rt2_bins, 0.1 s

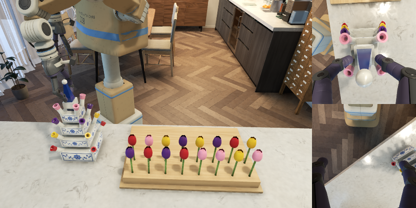R 282 37 340, 0 0 -100, 0 100 0, 126, tips 0 -74 146, 0 74 147. L 423 322 295, -11 13 -99, 76 65 0, 39, tips 0 28 146, 0 -28 147. Base. Camera 678 1019 714, -59 -57 -57, -69 73 0

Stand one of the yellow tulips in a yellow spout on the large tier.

0 128 128 128 128 128 128 0 128 128 128 128 128 128 128 128 135 128 128 128 174 128 128 128 128 128 128 128 128 128
